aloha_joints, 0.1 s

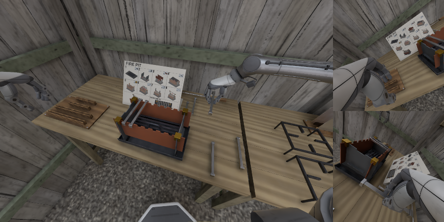R joints 74 81 -75 113 114 -48 -27, 590 -277 181, -5 2 -100, 39 92 0, 6, tips 16 37 134, 24 60 136, 6 60 135, -11 60 130. L joints 67 116 -65 132 94 -45 24, 498 452 300, 0 0 -100, -97 26 0, 40, tips 14 -23 134, 25 -78 135, 7 -79 136, -11 -79 131. Torso joints 759. Base. Camera 135 -5 598, 69 -5 -72, -7 -100 0
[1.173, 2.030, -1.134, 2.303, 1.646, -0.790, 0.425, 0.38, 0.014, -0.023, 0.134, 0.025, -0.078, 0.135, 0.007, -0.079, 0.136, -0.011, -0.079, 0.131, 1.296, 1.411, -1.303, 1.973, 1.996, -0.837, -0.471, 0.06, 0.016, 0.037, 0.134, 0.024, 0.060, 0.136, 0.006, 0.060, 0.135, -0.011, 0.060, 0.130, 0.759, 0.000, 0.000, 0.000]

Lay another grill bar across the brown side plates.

[1.173, 2.031, -1.135, 2.304, 1.645, -0.788, 0.425, 0.38, 0.014, -0.023, 0.134, 0.025, -0.078, 0.135, 0.007, -0.079, 0.136, -0.011, -0.078, 0.131, 1.340, 1.385, -1.306, 2.087, 1.910, -0.809, -0.288, 0.00, 0.016, 0.062, 0.124, 0.022, 0.044, 0.129, 0.006, 0.054, 0.131, -0.011, 0.059, 0.130, 0.759, 0.000, 0.000, 0.000]
